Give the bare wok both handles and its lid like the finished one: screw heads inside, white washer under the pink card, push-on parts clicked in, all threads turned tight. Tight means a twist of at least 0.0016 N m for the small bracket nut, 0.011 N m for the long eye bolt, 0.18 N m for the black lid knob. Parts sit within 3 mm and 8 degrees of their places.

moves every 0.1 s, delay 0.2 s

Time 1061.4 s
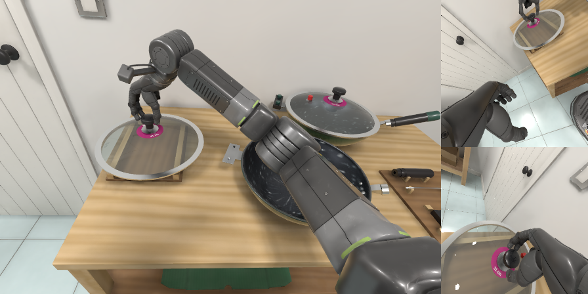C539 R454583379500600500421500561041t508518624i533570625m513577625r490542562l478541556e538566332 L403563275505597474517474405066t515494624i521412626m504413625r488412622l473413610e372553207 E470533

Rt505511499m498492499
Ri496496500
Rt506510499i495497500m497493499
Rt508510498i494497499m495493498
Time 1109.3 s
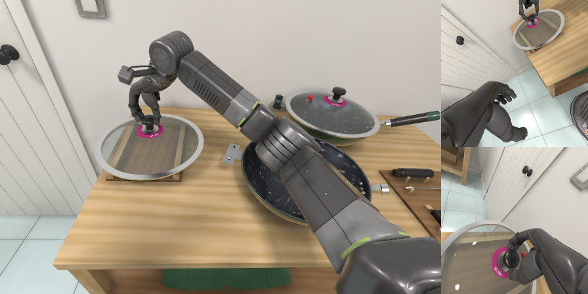C539 R454583379500600500421500561035t507522624i532568625m514575625r490541563l478541557e538566332 L403563275505597474517474405066t515494624i521412626m504413625r488412622l473413610e372553207 E470533

Rt506510499i496497499m497494499
Rt508510498i495498499m495494499
Rt509510498i494498499m494494499
Rt509511497i493498499m493493498
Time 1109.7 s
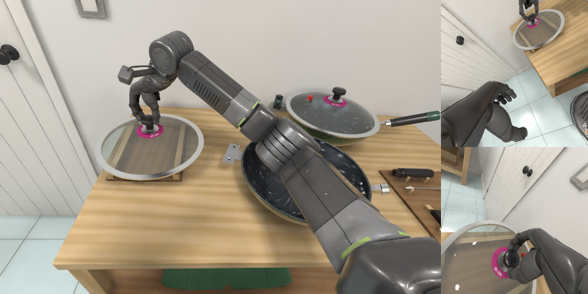C539 R454583379500600500421500561035t509522625i529568625m513574625r490541563l478541557e538566332 L403563275505597474517474405066t515494624i521412626m504413625r488412622l473413610e372553207 E470533

Rt508511498i493497499m494492498
Rt507512498i493496499m494492498
Rt506512498i494495499m496492499
Rt504501500i496501500m497498500
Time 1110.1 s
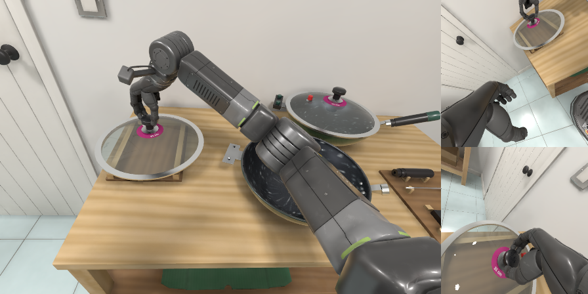C539 R454583379500600500421500561036t518522625i520572626m504572625r490541563l478541557e538566332 L403563275505597474517474405066t515494624i521412626m504413625r488412622l473413610e372552207 E470533

Rt503498500i499503500m497502500
Rt503497500i500505500m497504500
Rt500497500i503503500m500504500
Rt493496500i508500500m506505500
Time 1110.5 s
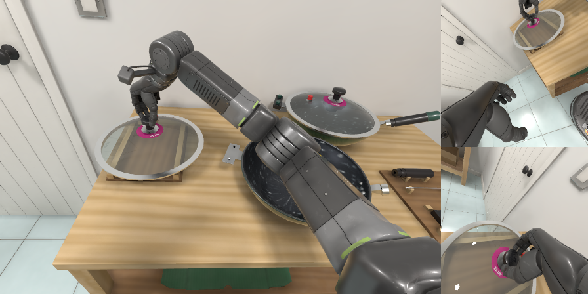C539 R454583379500600500421500561039t524520625i516576626m498572625r490541563l478541557e538566332 L403563275505597474517474405066t515494624i521412626m504413625r488412622l473413610e372553207 E470533

Rt486497500i513496500m512505500
Rt484499500i514494500m515504500
Rt489502500i509493500m511501500
Rt496507500i502493500m505496500
